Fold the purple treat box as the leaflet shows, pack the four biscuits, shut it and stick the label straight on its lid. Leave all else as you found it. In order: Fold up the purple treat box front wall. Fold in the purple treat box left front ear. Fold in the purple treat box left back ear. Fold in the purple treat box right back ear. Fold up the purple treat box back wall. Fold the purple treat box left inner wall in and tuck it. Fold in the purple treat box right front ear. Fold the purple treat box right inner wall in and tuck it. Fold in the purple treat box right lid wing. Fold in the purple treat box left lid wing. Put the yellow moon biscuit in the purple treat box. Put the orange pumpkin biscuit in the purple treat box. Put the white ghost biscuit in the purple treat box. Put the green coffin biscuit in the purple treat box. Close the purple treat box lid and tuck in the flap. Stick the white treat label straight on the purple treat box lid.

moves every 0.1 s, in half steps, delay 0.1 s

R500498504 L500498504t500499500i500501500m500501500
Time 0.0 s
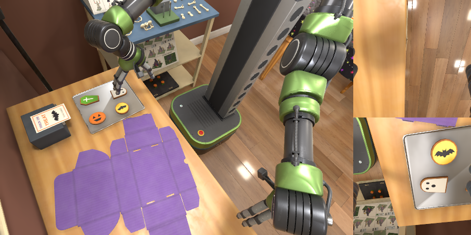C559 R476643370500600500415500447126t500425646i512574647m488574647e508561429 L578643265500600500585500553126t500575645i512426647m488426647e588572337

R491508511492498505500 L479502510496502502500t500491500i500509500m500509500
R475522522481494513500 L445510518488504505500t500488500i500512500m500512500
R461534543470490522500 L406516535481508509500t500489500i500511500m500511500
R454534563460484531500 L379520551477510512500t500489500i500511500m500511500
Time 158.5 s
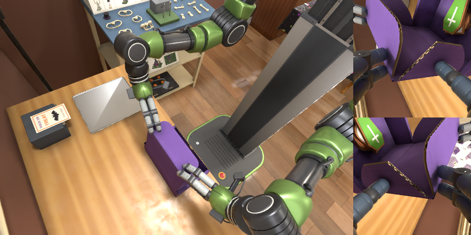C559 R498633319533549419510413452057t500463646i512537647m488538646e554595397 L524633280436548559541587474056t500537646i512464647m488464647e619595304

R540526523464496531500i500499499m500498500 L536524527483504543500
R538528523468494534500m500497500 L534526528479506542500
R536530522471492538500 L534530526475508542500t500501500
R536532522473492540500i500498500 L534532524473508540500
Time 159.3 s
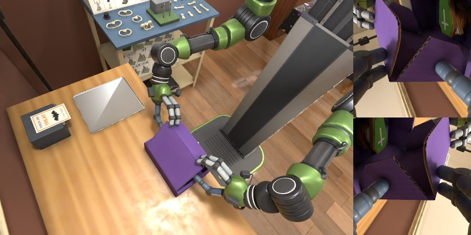C559 R509642325525528407548413487057t500462646i512536646m488537647e579598411 L534642288422528556495587450057t500537646i512464647m488463647e641597322

R519534515485498537500 L521532513472502528500i500501500m500503500
R515526511490500529500 L517522509477498518500
R509516507493502519500t500501500i500500501m500496500 L517496507476488504500
Ri500501500 L519470507473480492500t500499500
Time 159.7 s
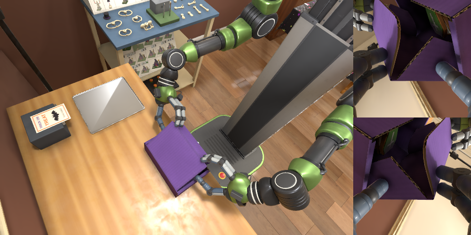C559 R512647328521525405565424495057t500462646i512536646m488537647e586597414 L538647290419525553483576437057t500538646i512464647m488464647e646597327

L516464505479482491500
R502502500500500500500m500495500 Lm500499500
Ri500499500
hold
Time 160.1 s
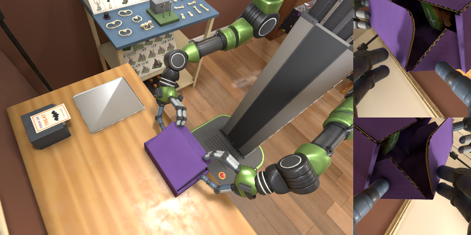C559 R512648328520524405566425495057t500463646i512537647m488536647e587597415 L540643291416534542491569428055t500537646i512464647m488465647e654595332

Rm500495499 L500500500500500500500
R500500500 L500500500
hold
L502498502504498498500t500495500i500505500m500505500
L508498503511492491500
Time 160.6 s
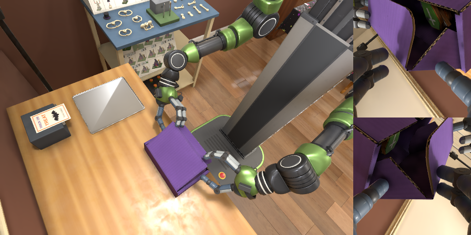C559 R512648328520524405566425495057t500463646i512537647m488536647e587597415 L540643290416534542492569428055t500537646i512464647m488464647e654595332

L519498507525484480500t500495500i500505500m500505500
L531498510542472467500t500495500i500505500m500505500
L539498513555464456500t500495500i500505500m500505500
Ri500498500 L545498515563458449500t500494499i500505499m500505499
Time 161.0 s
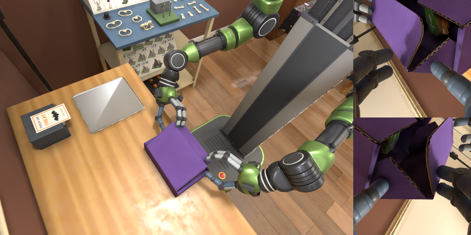C559 R512648328520524405566425495057t500463646i512537647m488536647e587597415 L543643291416538539508580440043t500530646i512470647m488470647e655594333

L542498521565452449500t500498500i500502500m500502500
L530496530559446450500t500493498i500506499m500506499
L513494545551438450500t500501500i500501500m500501500
L496492556537430453500t500501500
